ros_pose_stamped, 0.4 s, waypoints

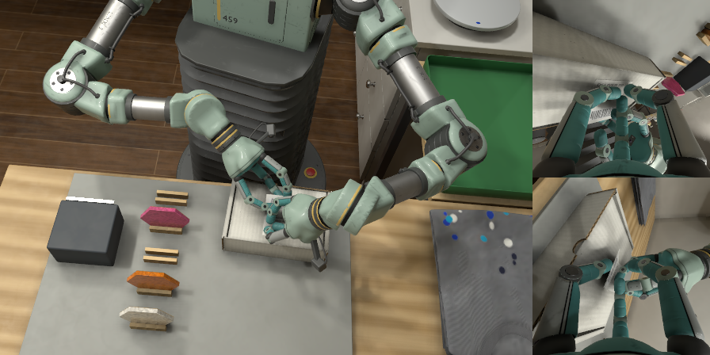R 424 184 910, 33 83 -45, 66 14 74, 26, tips 0 -23 146, 17 10 147, -19 8 146. L 480 191 893, -7 -56 -83, 94 -31 13, 6, tips 0 13 146, 7 -5 144, -10 -4 146. Camera 948 272 1854, -51 -12 -85, -31 95 6
right_pose: {position: {x: 0.4242, y: 0.1837, z: 0.9101}, orientation: {x: -0.397, y: -0.753, z: -0.522, w: 0.057}}
right_gripper: {position: 0.0262}
right_thumb: {thumb_x: 0.0000, thumb_y: -0.0226, thumb_z: 0.1465}
right_index: {index_x: 0.0171, index_y: 0.0098, index_z: 0.1468}
right_middle: {middle_x: -0.0194, middle_y: 0.0081, middle_z: 0.1457}
left_pose: {position: {x: 0.4796, y: 0.1912, z: 0.8927}, orientation: {x: 0.786, y: 0.542, z: -0.197, w: 0.220}}
left_gripper: {position: 0.0058}
left_thumb: {thumb_x: 0.0000, thumb_y: 0.0132, thumb_z: 0.1464}
left_index: {index_x: 0.0066, index_y: -0.0052, index_z: 0.1445}
left_middle: {middle_x: -0.0101, middle_y: -0.0044, middle_z: 0.1459}

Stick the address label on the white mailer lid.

right_pose: {position: {x: 0.4108, y: 0.1810, z: 0.9121}, orientation: {x: -0.396, y: -0.753, z: -0.522, w: 0.059}}
right_gripper: {position: 0.0279}
right_thumb: {thumb_x: 0.0000, thumb_y: -0.0214, thumb_z: 0.1464}
right_index: {index_x: 0.0170, index_y: 0.0097, index_z: 0.1468}
right_middle: {middle_x: -0.0199, middle_y: 0.0147, middle_z: 0.1478}
left_pose: {position: {x: 0.4786, y: 0.1922, z: 0.8823}, orientation: {x: 0.786, y: 0.544, z: -0.198, w: 0.217}}
left_gripper: {position: 0.0380}
left_thumb: {thumb_x: 0.0000, thumb_y: 0.0136, thumb_z: 0.1463}
left_index: {index_x: 0.0482, index_y: -0.0183, index_z: 0.1531}
left_middle: {middle_x: -0.0127, middle_y: -0.0094, middle_z: 0.1476}
